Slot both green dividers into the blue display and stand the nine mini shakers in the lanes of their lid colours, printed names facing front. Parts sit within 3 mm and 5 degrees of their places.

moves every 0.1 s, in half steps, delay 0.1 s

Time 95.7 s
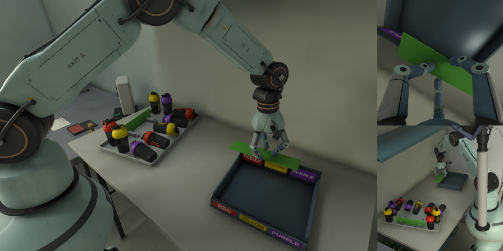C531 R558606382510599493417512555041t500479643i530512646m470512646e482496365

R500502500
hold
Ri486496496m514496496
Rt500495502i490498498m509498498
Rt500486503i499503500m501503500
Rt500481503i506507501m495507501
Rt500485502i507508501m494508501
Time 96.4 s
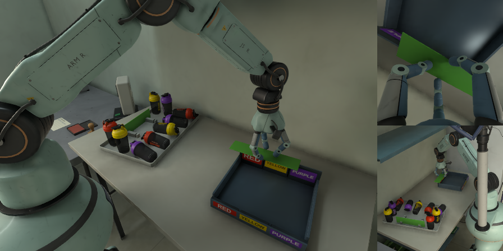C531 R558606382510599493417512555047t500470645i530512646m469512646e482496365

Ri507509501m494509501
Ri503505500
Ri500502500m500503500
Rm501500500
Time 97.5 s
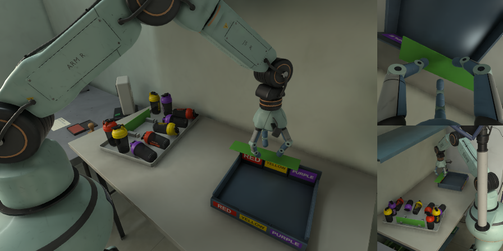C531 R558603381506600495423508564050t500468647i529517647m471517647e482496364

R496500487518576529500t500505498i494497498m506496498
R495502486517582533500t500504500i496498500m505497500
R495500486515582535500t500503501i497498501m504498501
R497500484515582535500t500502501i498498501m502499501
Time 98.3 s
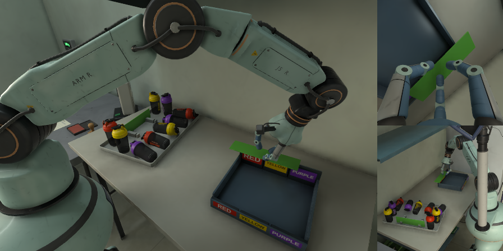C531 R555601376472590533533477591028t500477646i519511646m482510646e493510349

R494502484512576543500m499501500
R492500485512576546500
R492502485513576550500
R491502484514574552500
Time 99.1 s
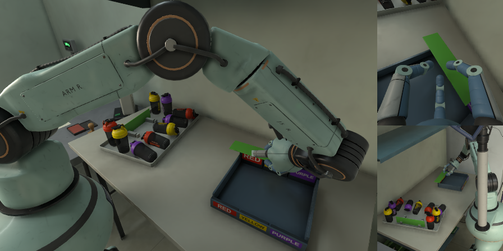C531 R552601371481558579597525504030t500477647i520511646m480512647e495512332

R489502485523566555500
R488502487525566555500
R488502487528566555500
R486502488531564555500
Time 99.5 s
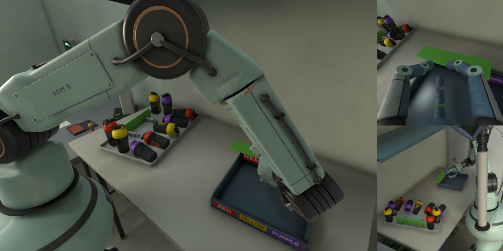C531 R550600368505540591569565468030t500477647i520511646m480512647e493509326

R488502489533562554500
R488502489537560553500
R490504492536556546500
R495508497532550541500
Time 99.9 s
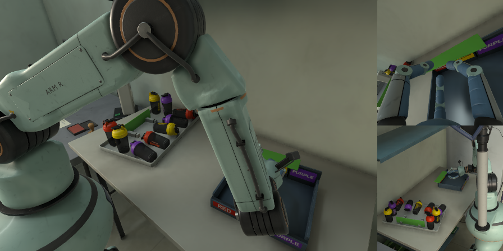C531 R549600366535525590519593467030t500477647i519511646m480512647e491507323

R504520510523534528500
R512534522513520515500
R514538525505508506500
R514532522501502501500
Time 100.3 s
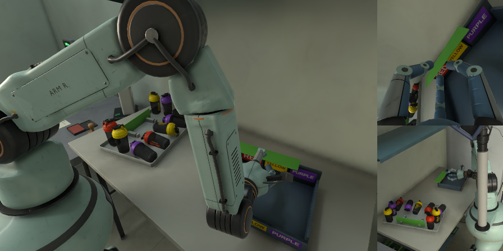C531 R550604367554519582490598484030t500477647i519511646m480512647e493510325

R508518512
R501506504
hold
R500500500
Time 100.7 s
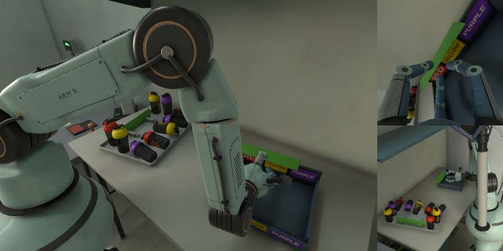C531 R552609370554519582489598484030t500477647i519511646m480512647e495514328

R501500501
R508498509500498500500
R516498518499498499500
R519500521499498499500
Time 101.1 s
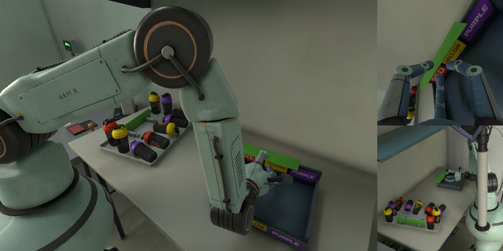C531 R553609371554519582490598484030t500477647i519511646m480512647e495514328

R516504521
R513504521
R510504518
R507502510
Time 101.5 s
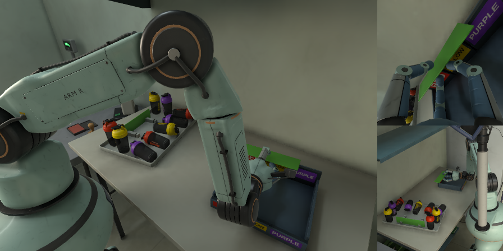C531 R556609376553519582490598484030t500477647i519511646m480512647e496515331

hold
R500500500
hold
Rt500505500i496498500m504498500
hold
Rt500505500i496498500m504497500
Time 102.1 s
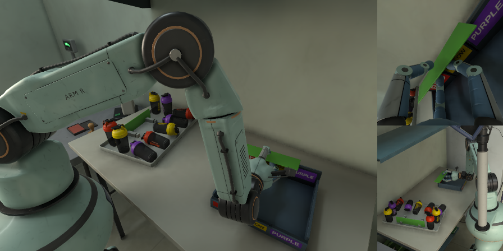C531 R557609377553519582490598484028t500478647i519511646m480511647e496516333

Rt500505500i496497500m505497500
Rt500505500i496497500
Rt500505500i496497500m505498500
Rt500505500i496498500m505497500
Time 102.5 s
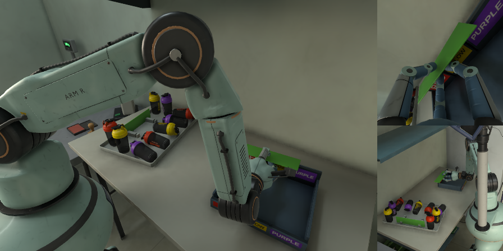C531 R557609377553519582490598484016t500485647i514508647m486508647e496516333

Rt500505500i496498500m505497500
Rt500505500i496498500m505497500
Rt500501500i495497500m505497500
Rt500500499m506496499
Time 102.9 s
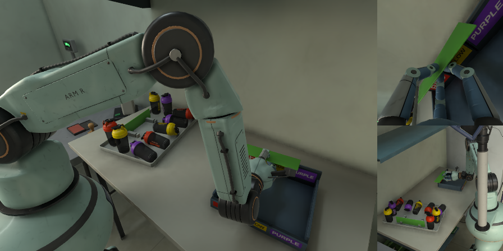C531 R557609377553519582490598484007t500489647i510506647m490506648e496516332

Ri494496499
Rt500508497i494496496m507495495
Rt500516492i485490489m516490488
Rt500523488i477486481m524485480
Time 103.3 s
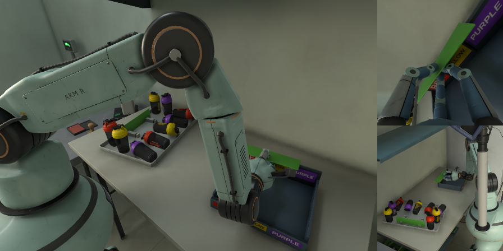C531 R557609377553519582490598484002t500488647i507505647m494504648e496516332

R500496500t500523486i475485479m526484478
R500468500i476485480
R499440499m525484479
R499428496497492500500
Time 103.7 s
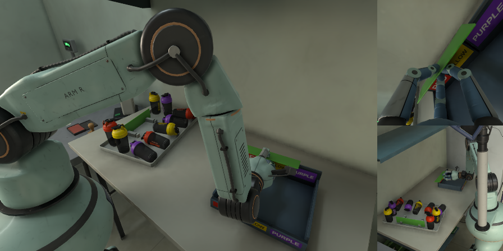C531 R557607377553519582490598484000t500491647i505504646m495504646e495513333

R499434496492482500500
R498454491484466501500
R496476487477454502500
R495490483470448503500
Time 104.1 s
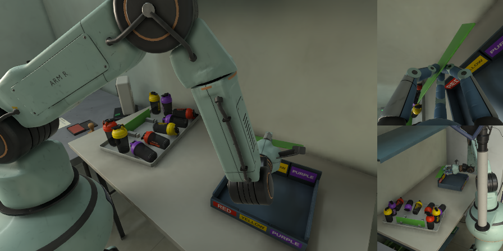C531 R556594376542525587493597476000t500491647i505504646m495504646e490502331

R494496484466448501500
R494496484463448498500
R492496485461448495500
R492498485459452494500
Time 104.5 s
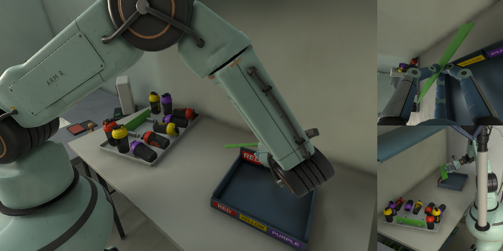C531 R553593373507547588507588452000t500491647i505504646m495504646e489502330

R492496488458454489500
R489496488455454486500
R488496489456456483500
R488496489456458481500
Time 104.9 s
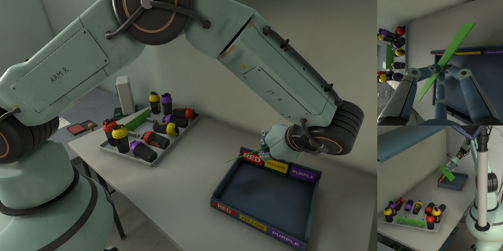C531 R551593369484573566533567434000t500491647i505504646m495504646e489500336

R486496491456460478500
R485496492456462475500
R485496492456462472500
R485498492458464471500
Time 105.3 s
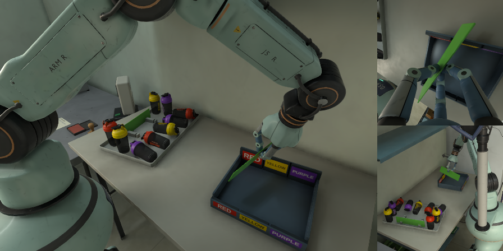C531 R548593366483593533562536431000t500491647i505504646m495504646e483492344

R485498492462468472500
R488498495471476477500
R492498497481484485500
R496500498490492492500
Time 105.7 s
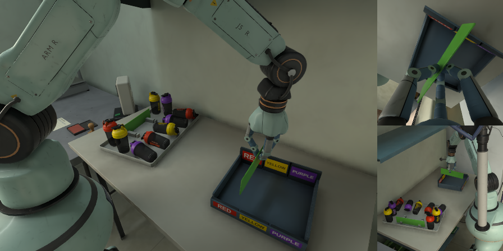C531 R546593363499600504581504442000t500491647i505504646m495504646e474483352

hold
hold
R499500499499500501500
hold
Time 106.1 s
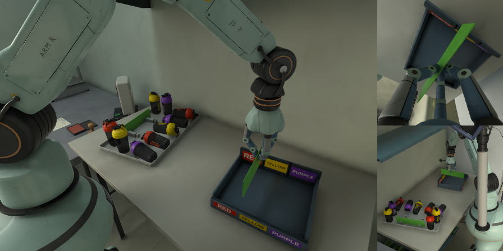C531 R545593363502600500583498445000t500491647i505504646m495504646e473482353

hold
R497510500498502507500
R496520498497502511500
R499522499
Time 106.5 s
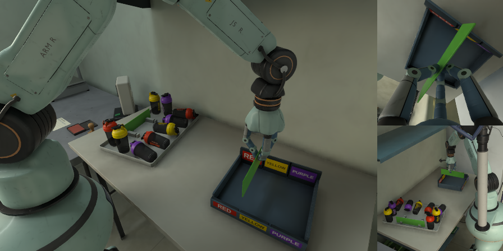C531 R545594363500600499583500444000t500491647i505504646m495504646e474483353

R499520499
R499518499
R500522500
R501528501
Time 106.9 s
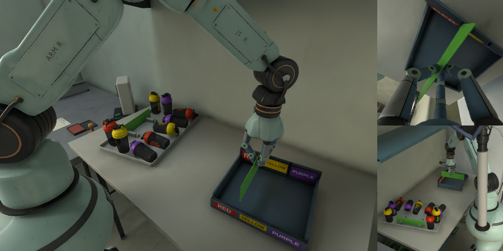C531 R544598362497600498583502444000t500491647i505504646m495504646e476486354

R501532504
R501532504
R501532504
R501532501
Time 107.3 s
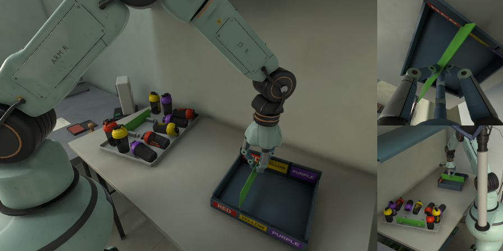C531 R545605363497600498583502444000t500491647i505504646m495504646e479489354

R500530500
R499528499
R500524500
R500516500
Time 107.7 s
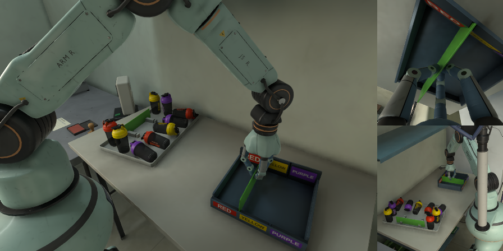C531 R545612363497600498583502444000t500491647i505504646m495504646e482493355

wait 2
R500502500t500517490i482489486m519488485
Rt500506497i493496496m507496496
Rt500499500i501500500m499500500
R500500500t500497500i503501500m497501500
R500490500t500495500i504502500m496502500
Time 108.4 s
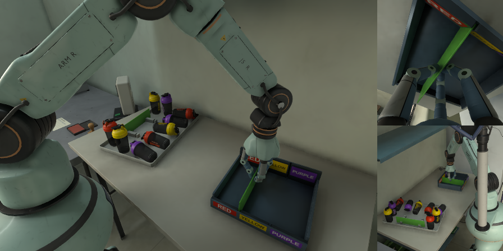C531 R545614363497600498583501444001t500490647i506505646m494505647e483494355

R499476501t500484499i514507500m485508499
R496456504t500486499i514507500m484508499
R487446512t500491499m489505500
R467454532t500498500
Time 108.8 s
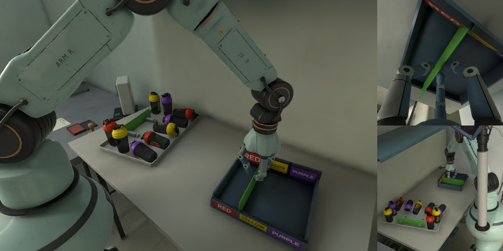C531 R544609363497600498583501444026t500477646i517510646m483511646e480491355

R446472551499498501500
R427488568
R416496581501498501500i500499500
R412498585501498501500
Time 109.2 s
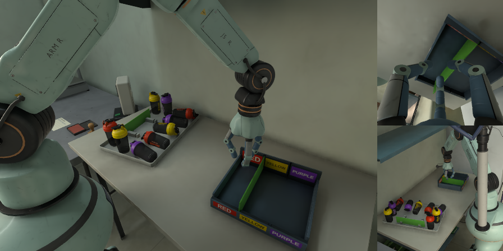C531 R534602373497600497583501445035t500475646i522513646m478513646e472483360

R413498583501496501500
R412500582
R412500582501498501500
R413500583500498500500
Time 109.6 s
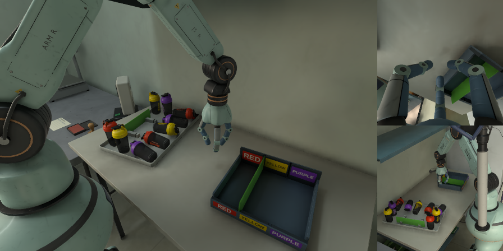C531 R514602392497600497585502447034t500475646i522512646m478513646e462477368

R413500583500496500500
R413500583501496501500
R413500583
R413500583501498501500
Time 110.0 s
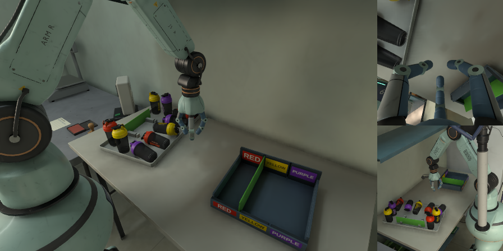C531 R495602410497600497586501449034t500475646i522512646m478513646e452474376

R413500583501496501500
R413500583
R413500583501498501500
R413500583501498501500
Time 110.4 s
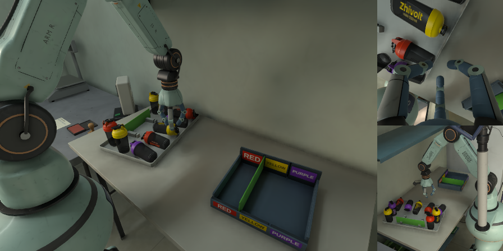C531 R476602428497600497587501450034t500475646i522512646m478513646e444474384

R413500583501496501500
R413502583
R413500583501498501500
R413500583501496501500
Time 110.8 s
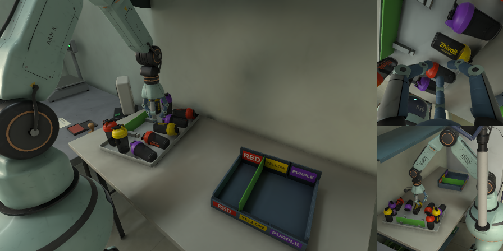C531 R457602447497600497588501452034t500475646i522512646m478513646e435477393

R413502583
R424506571501498499500
R437512559
R460524539506498497500
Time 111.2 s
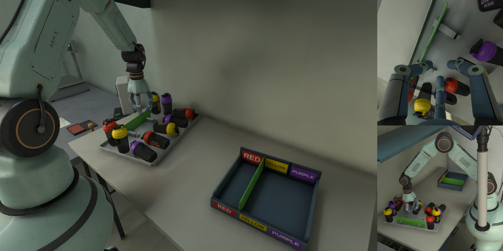C531 R438602464497600497589501454034t500475646i522512646m478513646e427482402

R482530519507498496500
R493520504
hold
hold
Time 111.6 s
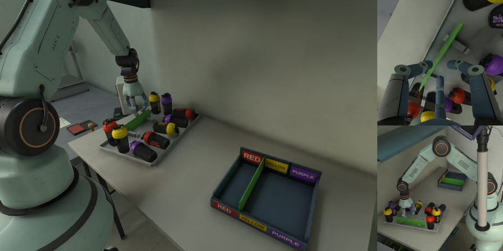C531 R432607469500600500589500455034t500475646i522512646m478513646e424485407

R501500501
R501504501t500504500i497498500m504498500
R497522500
R493540501t500504500i496498500m504498500
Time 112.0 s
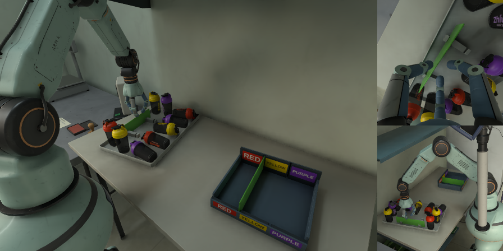C531 R432608470500600500589501455031t500477646i521511646m480512646e424485407

R493546501t500504500i496498500m504498500
R497540503t500504500m504498500
R500524500t500504500i496498500m504497500
Rt500504500i496498500m504497500
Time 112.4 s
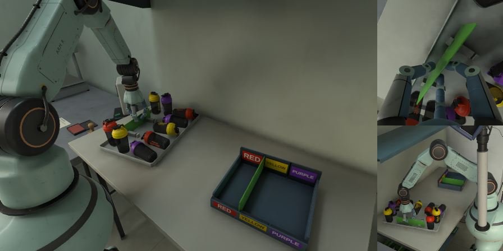C531 R431617470500600500589500455021t500482646i517509646m484509646e424490411

Rt500504500m504497500
Rt500504500i496498500m504498500
Rt500504500i496498500m504498500
Rt500504500i496498500m504498500
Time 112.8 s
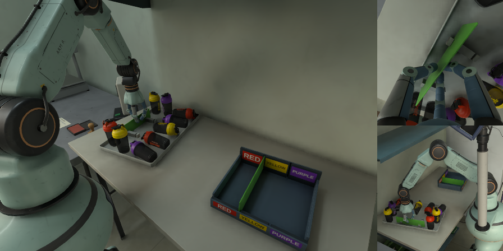C531 R431617470500600500589500455011t500486646i512507646m489507647e424491411

Rt500504500i496498500m504497500
Rt500501500i496498500m505497500
Rt500499500i496497500m500500499
Ri496497500
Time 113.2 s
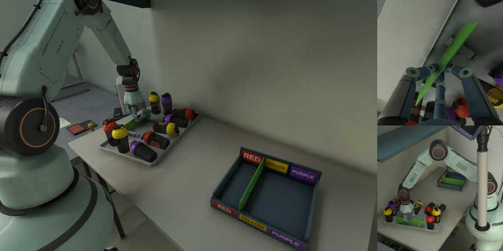C531 R431617470500600500589500455005t500488647i509506647m492505648e424491411

Rt500501499m501499499
Rt500509496i491494494m511493495
R500496500t500516492i483489487m520488488
R500476500t500520489i478486481m525485482
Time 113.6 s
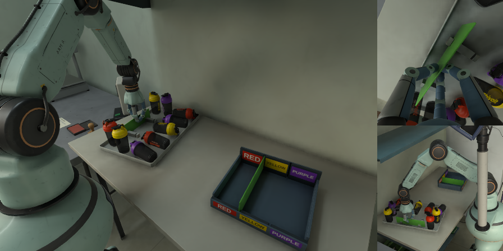C531 R431617470500600500589500455001t500489646i506504647m494504646e424491411

R501452499i478487482m523486482
R509430492
R521418481499502499500
R543430461
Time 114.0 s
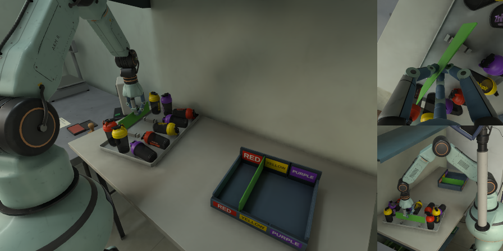C531 R433605469500600500589500455000t500490646i506503646m495503646e424485407

R565454441500502500500
R580476428500502500500
R588492421
R589500417497502500500
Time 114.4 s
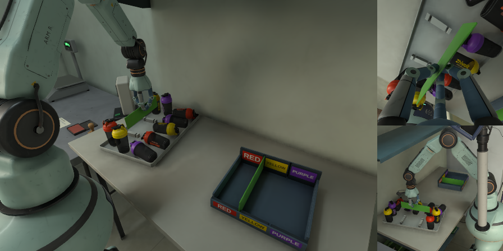C531 R448597455500600501588500453000t500490646i506503646m495503646e428476395

R589500420
R591498418500502500500
R589500420
R588500418499502499500
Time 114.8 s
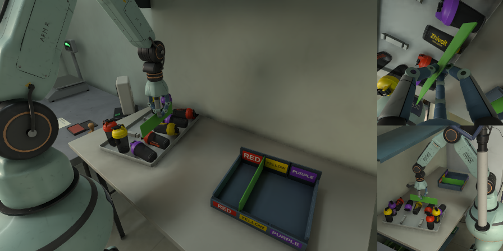C531 R467597437499600501588501452000t500490646i506503646m495503646e437472386

R588500418499504499500
R589500420
R591500418499502499500
R591500418
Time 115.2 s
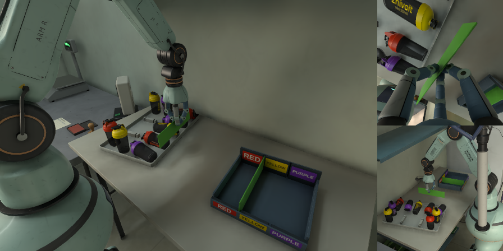C531 R487597419499600501587501450000t500490646i506503646m495503646e444471378

R591500418499502499500
R592500420499504499500
R591500418
R591500418499502499500
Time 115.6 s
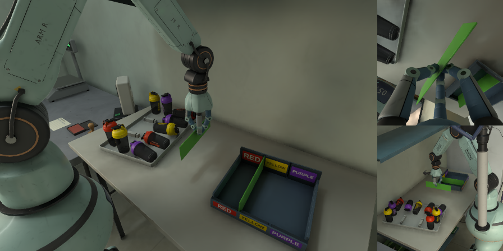C531 R507597401500600501586501449000t500490646i506503646m495503646e453472370

R589500420499502499500
R589500420
R589500420499502499500
R589500420
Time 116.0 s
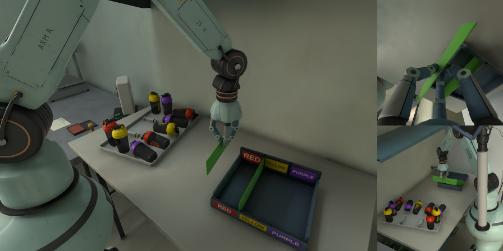C531 R526597384500600501585501448000t500490646i506503646m495503646e463476363

R591500418499504499500
R591500421
R589500423499502499500
R583500425
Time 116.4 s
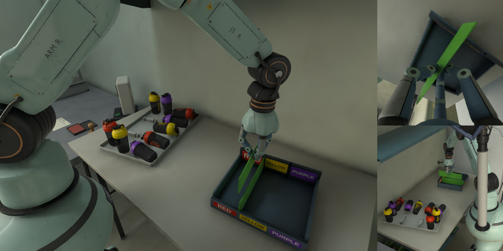C531 R546597366500600501584500446000t500490646i506503646m495503646e474484355

R574500433499502499500
R555502451
R534502469
R516500485501500499500
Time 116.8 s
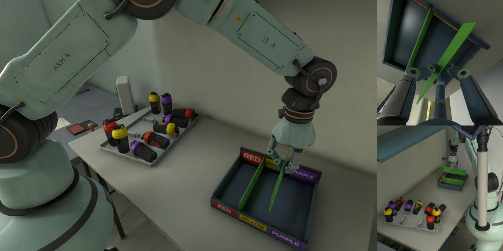C531 R561597353500600500583500445000t500490646i506503646m495503646e483493348

hold
hold
hold
R496500498496502504500
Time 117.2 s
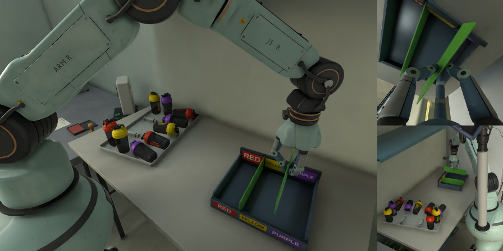C531 R562597352500600501583500445000t500490646i506503646m495503646e485494347

R495500497491504508500
R497504500493504507500
R499512501
R499518501
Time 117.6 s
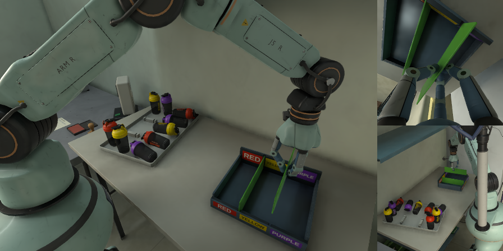C531 R561598351496600497582501443000t500490646i506503646m495503646e486496348

R500522500
R501528501
R503532503
R503532503
